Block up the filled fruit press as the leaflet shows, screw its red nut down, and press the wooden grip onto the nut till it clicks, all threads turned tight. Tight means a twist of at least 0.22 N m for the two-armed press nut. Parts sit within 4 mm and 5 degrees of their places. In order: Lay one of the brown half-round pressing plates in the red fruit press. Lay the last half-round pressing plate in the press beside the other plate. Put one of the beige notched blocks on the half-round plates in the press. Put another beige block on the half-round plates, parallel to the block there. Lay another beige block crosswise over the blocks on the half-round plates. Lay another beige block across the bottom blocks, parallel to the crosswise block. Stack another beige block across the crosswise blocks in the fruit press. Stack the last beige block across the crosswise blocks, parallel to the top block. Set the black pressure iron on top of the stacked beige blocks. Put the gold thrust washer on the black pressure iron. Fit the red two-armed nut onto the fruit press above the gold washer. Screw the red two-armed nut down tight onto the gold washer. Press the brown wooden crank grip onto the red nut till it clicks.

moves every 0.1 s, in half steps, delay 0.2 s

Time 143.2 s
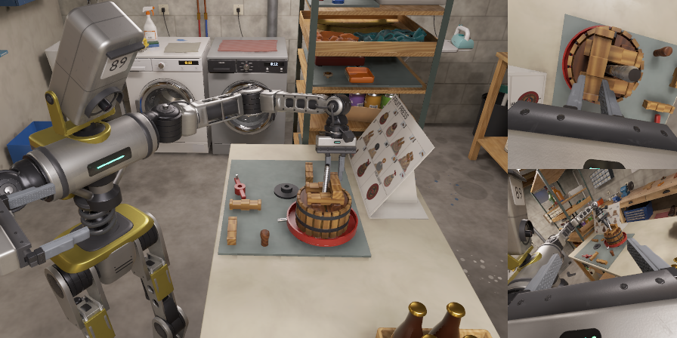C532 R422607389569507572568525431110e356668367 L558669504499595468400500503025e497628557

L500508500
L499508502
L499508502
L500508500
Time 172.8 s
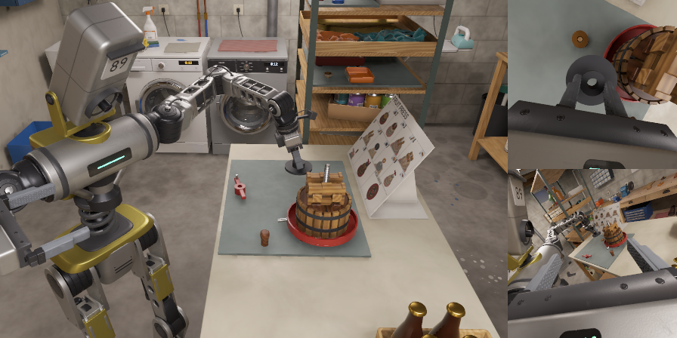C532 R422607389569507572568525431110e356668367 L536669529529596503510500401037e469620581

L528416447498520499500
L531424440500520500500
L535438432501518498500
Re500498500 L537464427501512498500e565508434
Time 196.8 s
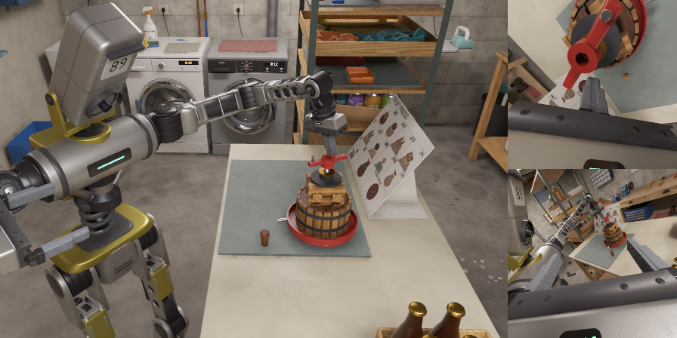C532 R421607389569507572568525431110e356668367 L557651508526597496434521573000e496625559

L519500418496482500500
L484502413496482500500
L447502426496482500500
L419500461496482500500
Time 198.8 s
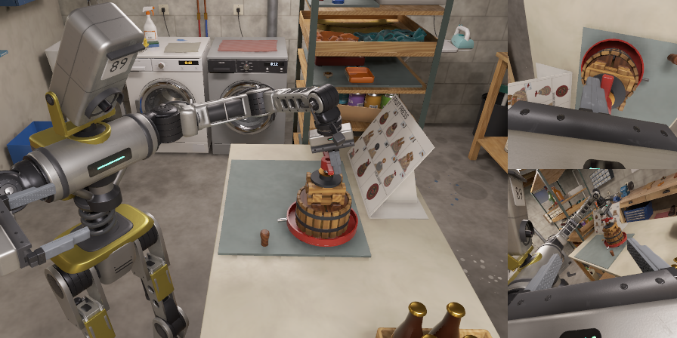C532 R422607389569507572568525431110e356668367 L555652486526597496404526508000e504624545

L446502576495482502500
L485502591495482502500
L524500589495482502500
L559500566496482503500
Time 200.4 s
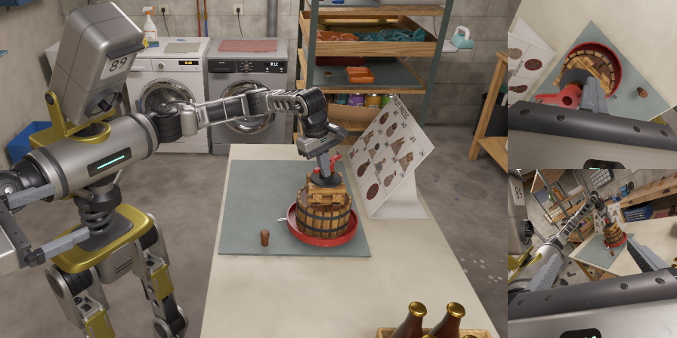C532 R421607389569507572568525431110e356668367 L547653487526596497417521449000e502625549

hold
L499500502
hold
L499500502
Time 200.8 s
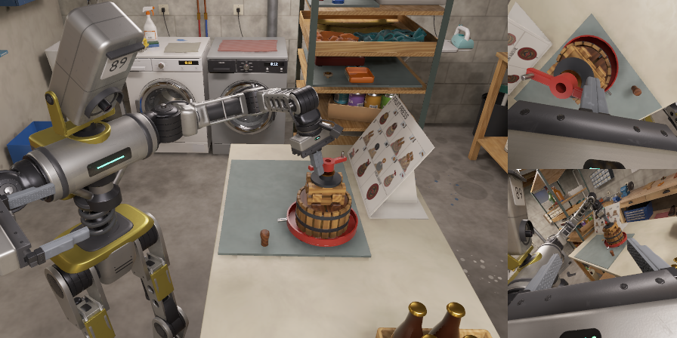C532 R421607389569507572568525431110e356668367 L545653488526597496419519444000e501625551

L494500508498494499500
L485500517496486500500
L478500532496482500500
L478502545497482501500
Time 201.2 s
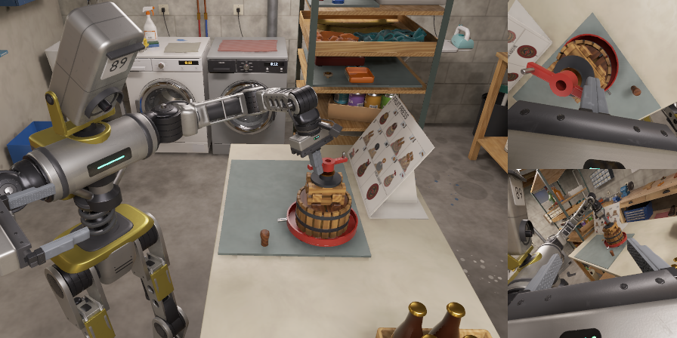C532 R422607389569507572568525431110e356668367 L543653490526597496422518440000e500626553

L494502564495482502500
L515500580495482502500
L548500572496482500500
L575500547496482500500
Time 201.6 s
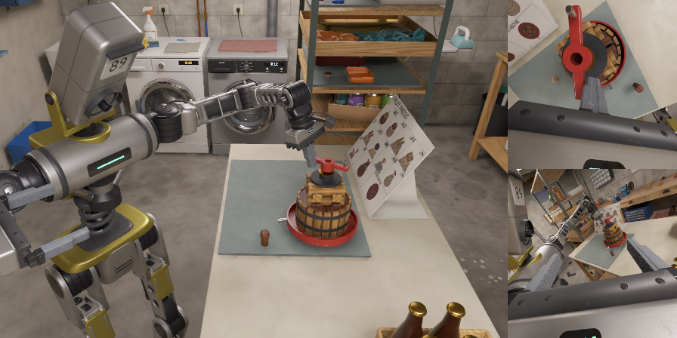C532 R421607389569507572568525431110e356668367 L541653501526597496430516430000e495626560

L586502506496482500500
L585502470496482500500
Re501500498 L562502436496482500500e550496428
L530502415496482500500
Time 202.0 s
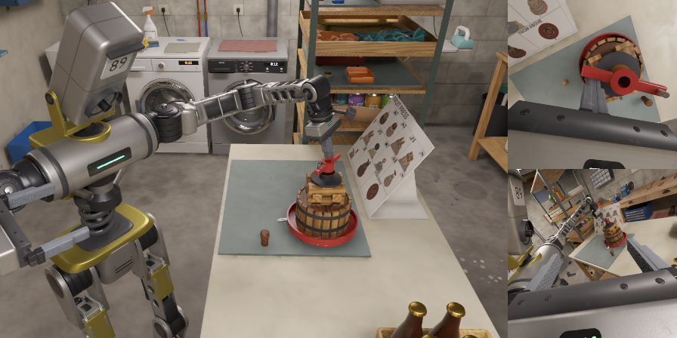C532 R421607389569507572568525431110e356668367 L557654508525597496440512421000e495626560

L491500412496482498500
L456500421496484498500
L426500451496484500500
L411502486496482500500
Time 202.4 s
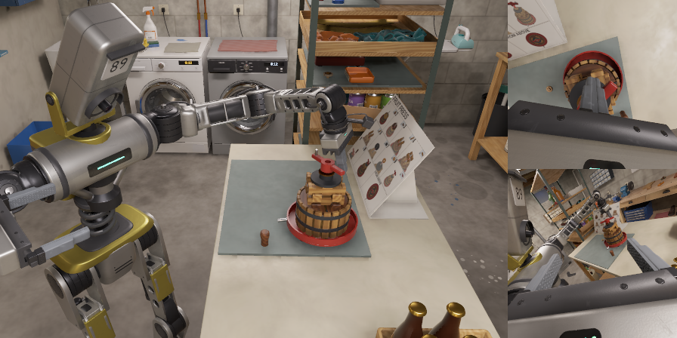C532 R422607389569507572568525431110e356668366 L560654490525597497452510413000e504625546

L416502526495482502500
L432502558495482502500
L466502581495482502500
L502500589495484502500
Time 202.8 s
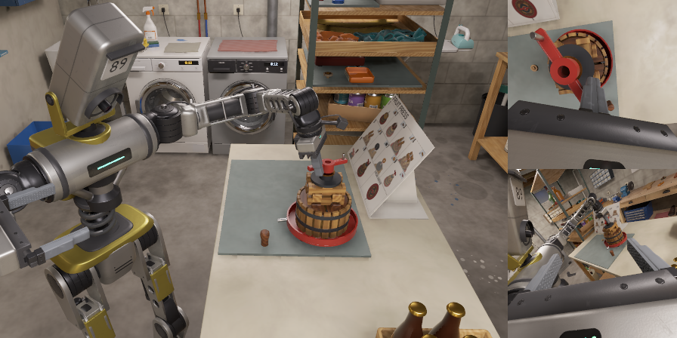C532 R422607389569507572568525431110e356668366 L543654490526596497464506407000e501626552

L541500577496484503500
L571502556496482503500
L587502517496482500500
L587502480496482500500
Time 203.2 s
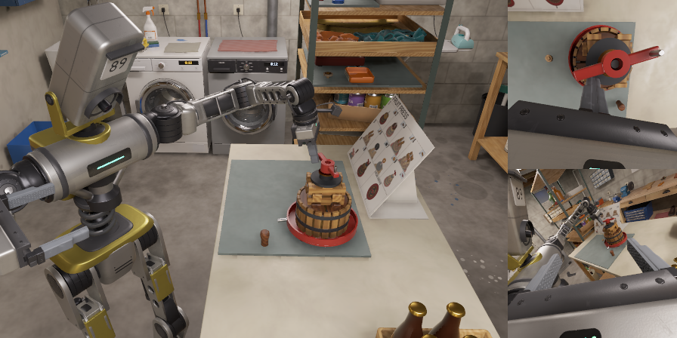C532 R421607389569507572568525431110e356668367 L546654507525597496476502403000e492626564

L568500446496482500500e549498430
L541500420496484498500e544494428
L502500412496484498500e529496445
L465502417496482498500
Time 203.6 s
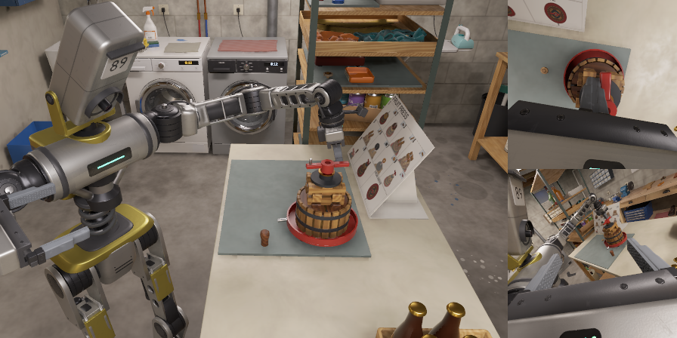C532 R422607389569507572568526431110e356668367 L563655501525597496490498401000e500626554

L435500442496482500500
L415500473496482500500
L421502507495482502500
L442502528495484502500
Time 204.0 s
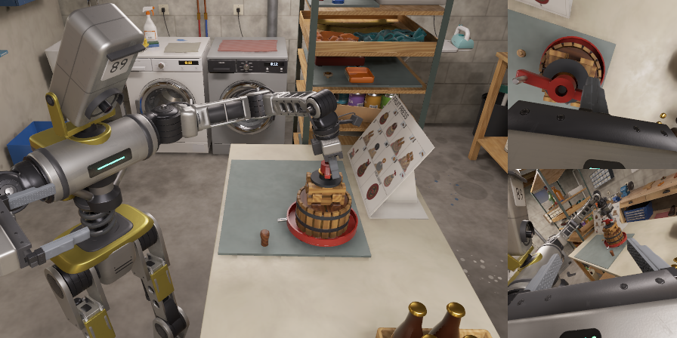C532 R422607389569507572568525431110e356668366 L551655486526597497505495400000e503626547

L464502534495484502500
L480500528495482502500
L492492512497482507500
L503480499497482512500
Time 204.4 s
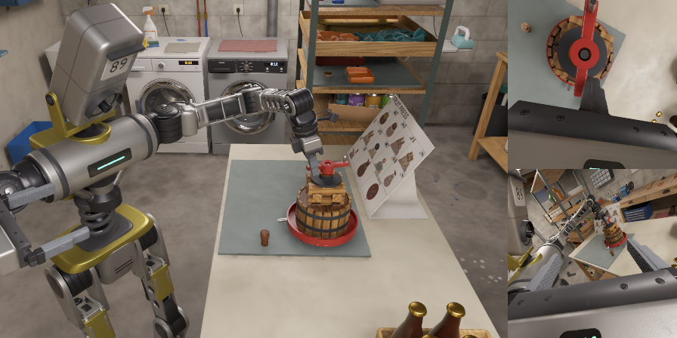C532 R422607389569507572568525431110e356668366 L542655491526597496517492402000e499627554

L510472498498482514500
L515472505500480518500
L525478517501486521500
L535490524503494521500
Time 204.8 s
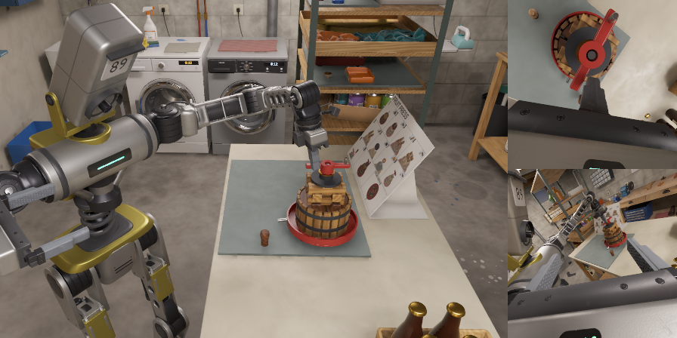C532 R421607389569507572568525431110e356668366 L543651492517598497531492405000e501626552

L535498524503500517500
L529502518502500514500e510488478
L517504510e505490489
L507502503501500503500
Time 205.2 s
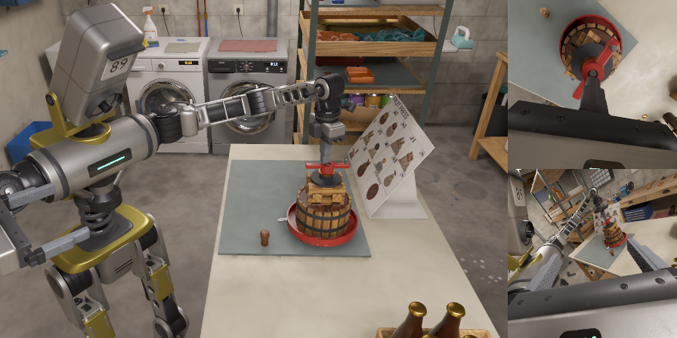C532 R422607389569507572568525431110e356668366 L550649497502600499536499407000e504624546

hold
hold
L500500500501496498540
L500500500501492498540
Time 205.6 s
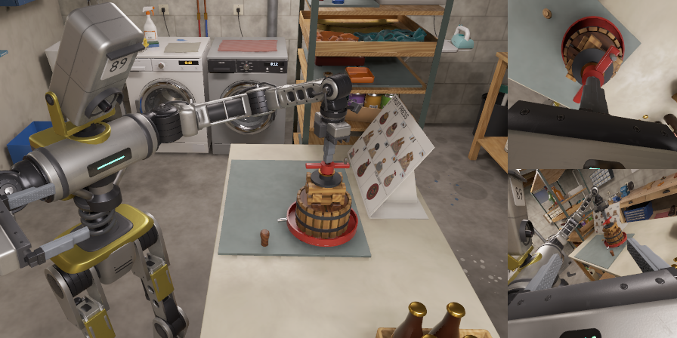C532 R422607389569507572568525431110e356668367 L551649498499600500536500407000e505623544

L500500500500494500540
L500504500500498500526
L500510500
L500518500
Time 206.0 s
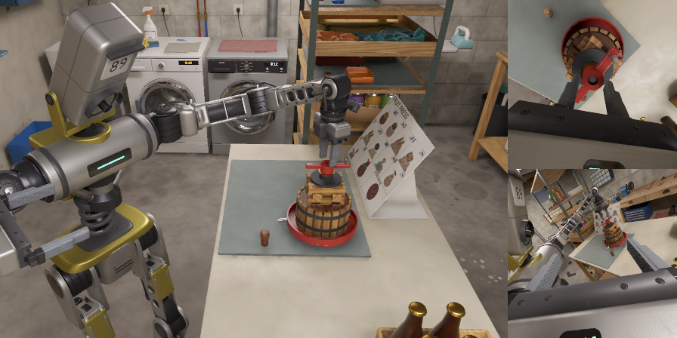C532 R422607389569507572568525431110e356668367 L551649498500600500540500408053e505623544

L500522500
L500522500
L500520500
L500516500
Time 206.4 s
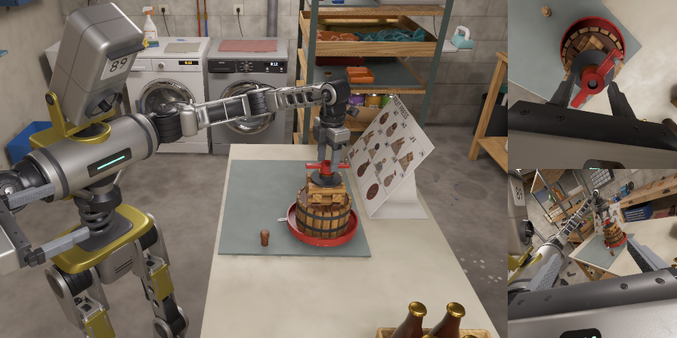C532 R422607389569507572568525431110e356668367 L551653498500600500540500408054e504624545

L500510500
hold
hold
hold
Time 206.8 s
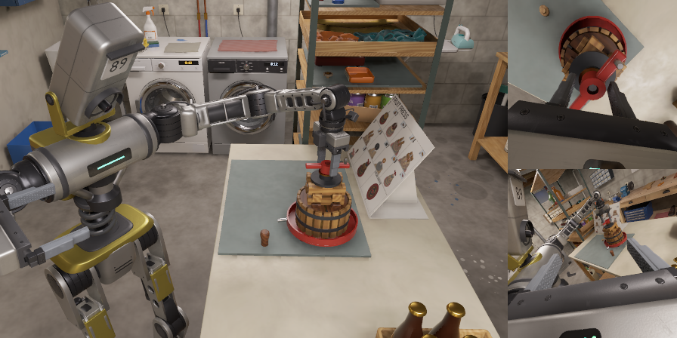C532 R422607389569507572568525431110e356668367 L551656498500600500540500408054e504625546

L500500500500500500460
L500500500500500500460
L500500500500500500460
L499500502500500500490
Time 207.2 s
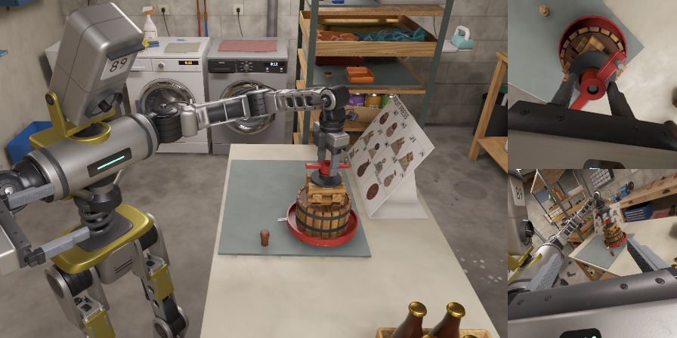C532 R422607389569507572568525431110e356668367 L551656498500600500540500408037e504625546

L499500502500508500490
L499500502500524500490
L499500502500544500500
L499500502500562500500
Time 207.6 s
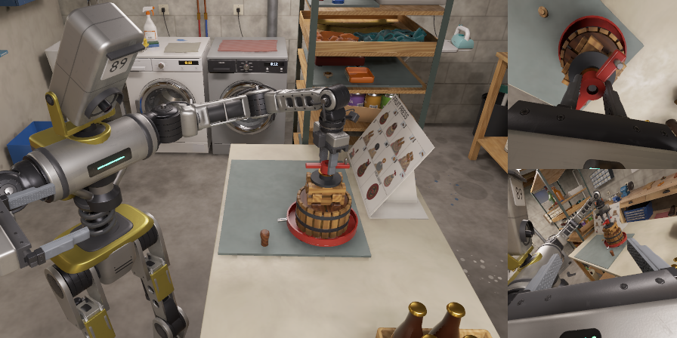C532 R422607389569507572568525431110e356668367 L551656497500600500535500406035e504625546

L499500502500574500500
L499500502500578500500
L499500502500570500500
L499500502500558500500
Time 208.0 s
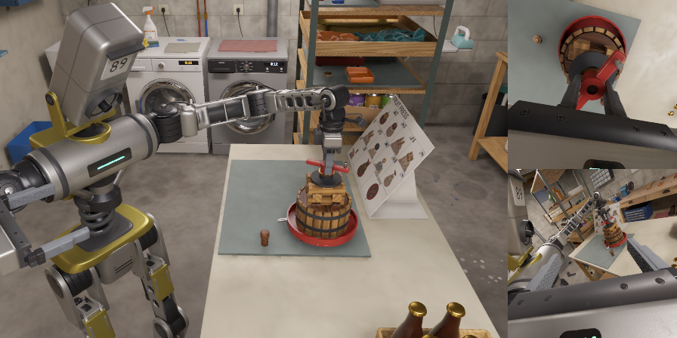C532 R422607389569507572568525431110e356668367 L551656498500600500487500401035e504626546

L499500502500542500500
L500500500500526500500
L500500500500518500500
L500500500500516500500
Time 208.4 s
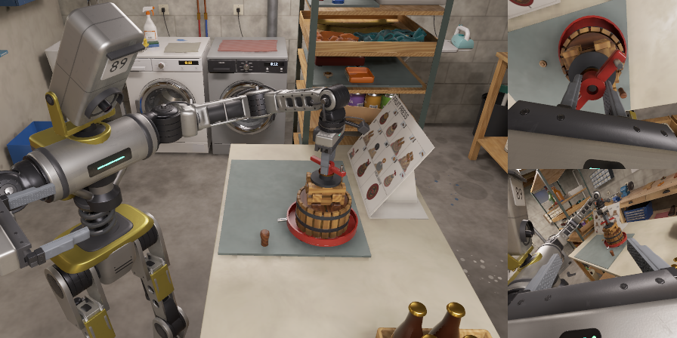C532 R422607389569507572568525431110e356668367 L551656498500600500451500413035e504626546

L499500502500516500500
L499500502500516500500
L500500500500522500500
L500500500500534500500
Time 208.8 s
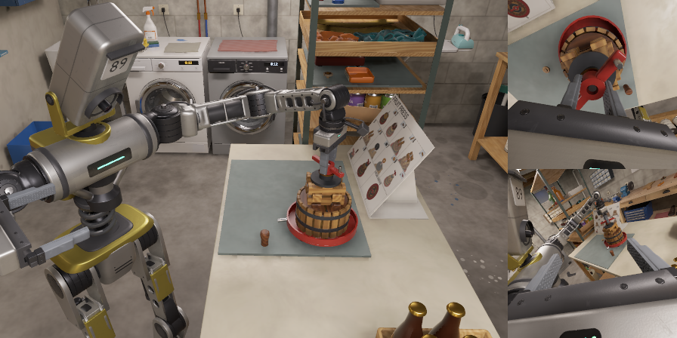C532 R422607389569507572568525431110e356668367 L551656498500600500440500420035e504626546

L500500500500536500500
L500500500500526500500
L500500500500520500500
L500500500500498500500
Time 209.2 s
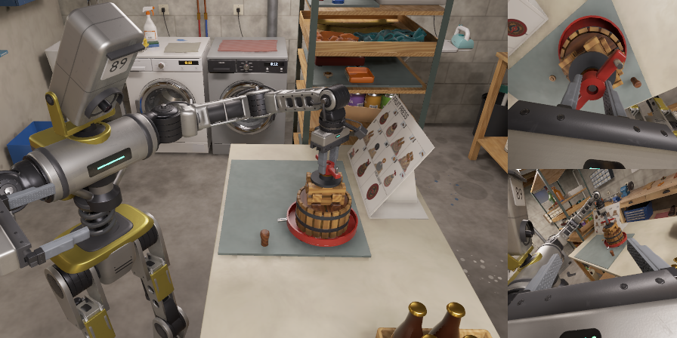C532 R422607389569507572568525431110e356668367 L551656498500600500424500435035e504626546

hold
hold
hold
hold
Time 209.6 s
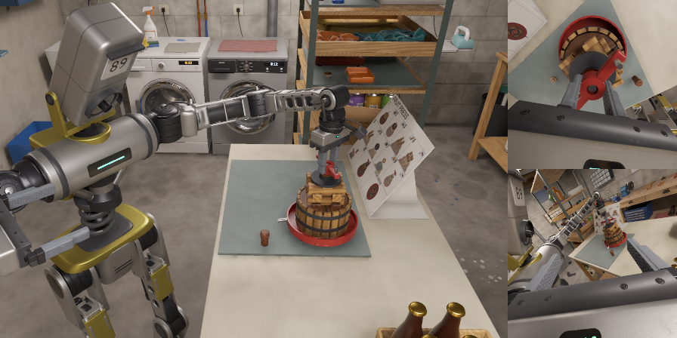C532 R422607389569507572568525431110e356668367 L551656498500600500423500436035e504626546

L500500500500498500510
L500500500500498500509
L500498500
L499478502
